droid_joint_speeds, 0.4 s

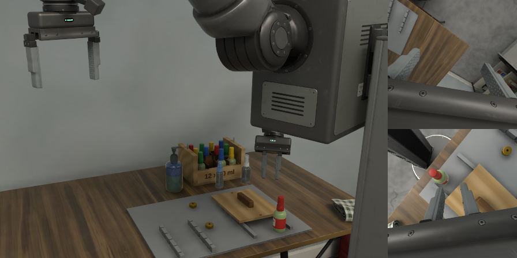R joints 79 44 -126 119 -35 -3 -146, 311 -192 917, -25 43 -87, 87 50 0, 29. L joints -7 136 11 125 -60 36 142, 367 445 1300, 0 0 -100, 0 100 0, 110. Torso joints 892. Base. Camera -358 850 1441, 66 -69 -29, -72 -69 0

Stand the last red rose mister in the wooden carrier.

[-0.22, -0.23, 0.09, 0.10, -0.21, -0.17, -0.26, 0.74, 0.00, 0.00, 0.00, 0.00, 0.00, 0.00, 0.00, 0.00, -0.001, 0.000, 0.000, 0.000]
